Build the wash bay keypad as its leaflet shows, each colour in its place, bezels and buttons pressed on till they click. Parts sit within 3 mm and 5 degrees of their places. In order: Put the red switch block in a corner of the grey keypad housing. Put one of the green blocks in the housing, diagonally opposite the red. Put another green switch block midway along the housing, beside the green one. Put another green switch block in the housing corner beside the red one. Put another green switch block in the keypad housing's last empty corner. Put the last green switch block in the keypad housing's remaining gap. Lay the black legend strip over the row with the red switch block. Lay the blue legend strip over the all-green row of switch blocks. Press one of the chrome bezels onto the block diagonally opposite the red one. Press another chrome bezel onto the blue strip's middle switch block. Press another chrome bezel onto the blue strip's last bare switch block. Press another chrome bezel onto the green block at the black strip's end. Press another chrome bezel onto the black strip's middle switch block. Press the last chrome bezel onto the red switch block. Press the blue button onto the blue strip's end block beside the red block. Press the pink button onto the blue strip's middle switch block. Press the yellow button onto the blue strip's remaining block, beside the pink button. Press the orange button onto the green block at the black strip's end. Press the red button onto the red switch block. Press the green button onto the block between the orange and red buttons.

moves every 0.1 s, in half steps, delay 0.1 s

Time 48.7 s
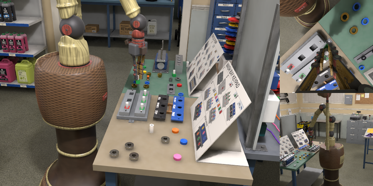C526 R499640589500600501572499570011e442485603

R462520447498536500500
R475534467498524501500
R486538482498512501500
R493528494
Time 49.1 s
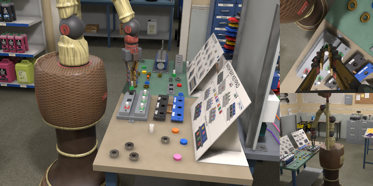C526 R493644580501600501584499554011e442486599

hold
hold
hold
hold
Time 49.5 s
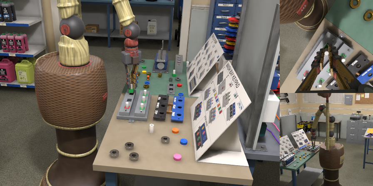C526 R492648579500600500585500553011e444487598

hold
hold
hold
R500502500
R502506500500502500500
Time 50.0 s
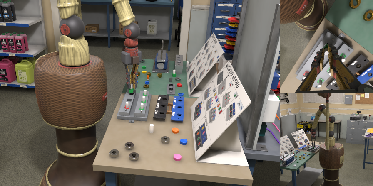C526 R492648579500600500585500553011e445487598

R502512500
R500514500
R498520500
R496522499
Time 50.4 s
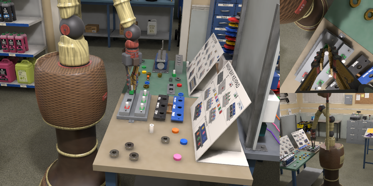C526 R493650579500600500585500552011e447489597

R498532500
R498538500
R500518500
hold
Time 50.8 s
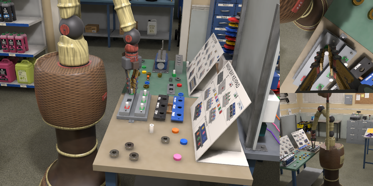C526 R493655579500600500585500552011e452492595

hold
R498502500500500498519
hold
hold
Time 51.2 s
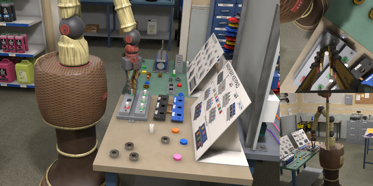C526 R493655579500600500585500552011e452492595

hold
hold
hold
hold
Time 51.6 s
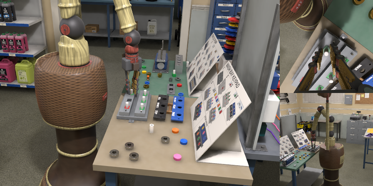C526 R493656579500600500585500552026e452492595

hold
hold
hold
R498480500
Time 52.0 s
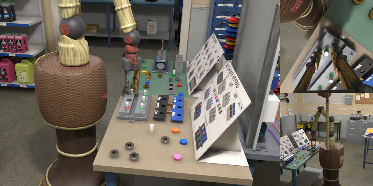C526 R493656579501600500585499552030e452492595

R500462502500502500500
R511442515500506500500
R520438534502510500500
R544456556500516500500
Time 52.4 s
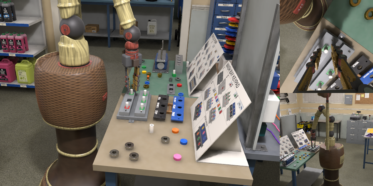C526 R493650580500600500586499551030e447488597

R557484578500524500500
R566504589501526502500
R568508591502526500500
R568506591502526499500
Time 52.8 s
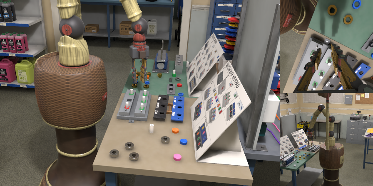C526 R504645594500600499593500538030e449487604

R564504590502528499500
R564504590502528499500
R566506591502526499500
R566506591502526499500
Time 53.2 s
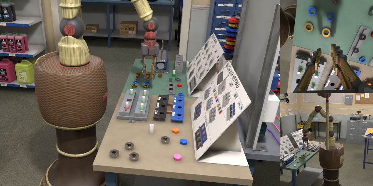C526 R517646612500600499598501520030e458491611

R566506591502526499500
R566506589502526499500
R565506588502526499500
R566506591502528499500
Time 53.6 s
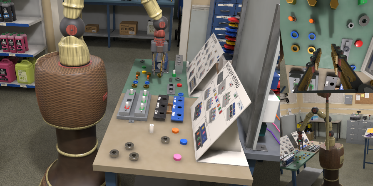C526 R531648630499600499600501503030e468496620

R564506590502528499500
R566504591502526499500
R565504588502526499500
R563504586502526499500
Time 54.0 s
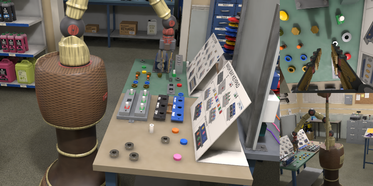C526 R544649648499600499599501484030e477502629

R558504581500524498500
R546504565500520498500
R532502547503514497500
R515498522
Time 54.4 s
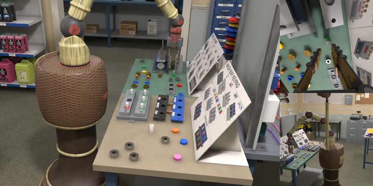C526 R556651665499600499595500468030e484510638

R505494505502502499500
hold
hold
R498498500
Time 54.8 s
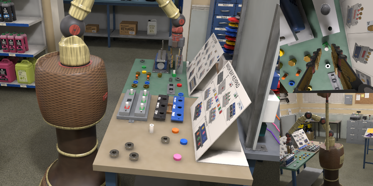C526 R558651668500600500594500465030e485511639

R498508500
R499524498
R499538498
R499538498
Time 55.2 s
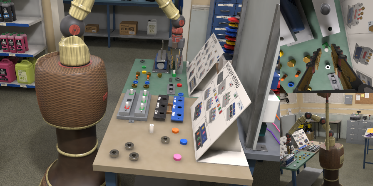C526 R558653668500600500594500465030e486513639

R499526498500500498470
R499510498
hold
R496498499
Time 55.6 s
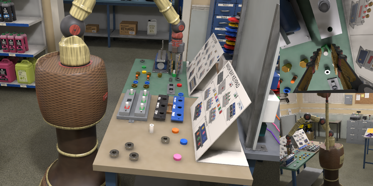C526 R559660667500600500594500465030e489516640

hold
hold
hold
hold
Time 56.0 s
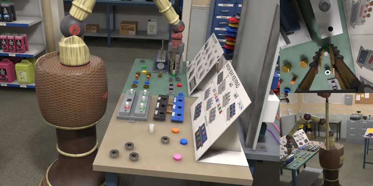C526 R559660667500600500594500465014e489516640

hold
hold
hold
R497494497
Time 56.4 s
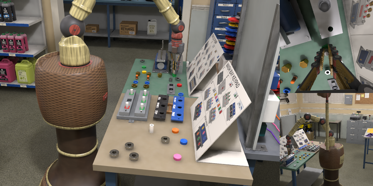C526 R559660667500600500594500465011e489516640

Re515502506
hold
hold
hold
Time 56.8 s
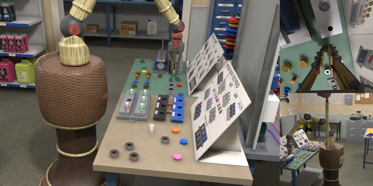C526 R559660667500600500594500465011e489515640

hold
R498476500
R497454497
R488428483
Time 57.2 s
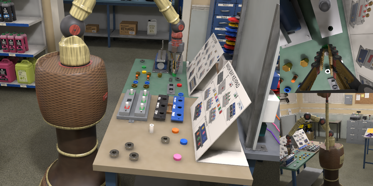C526 R559658667500600500594500465011e489515640

R474420463500502502500
R457436434500504502500
R442464409500506502500
R431484396500508502500
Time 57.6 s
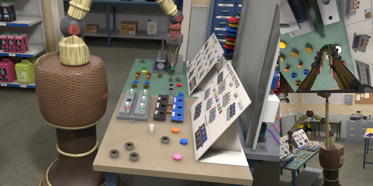C526 R553645658500600500593500464011e481505634

R434486395498508500500
R433484397498506500500
R431486396498506501500
R431484396498506501500
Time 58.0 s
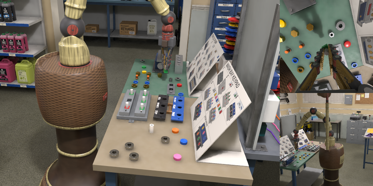C526 R540642638501600501591499459011e471496624

R431486396498506501500
R433486397498506501500
R434486395498508501500
R434488395498508501500
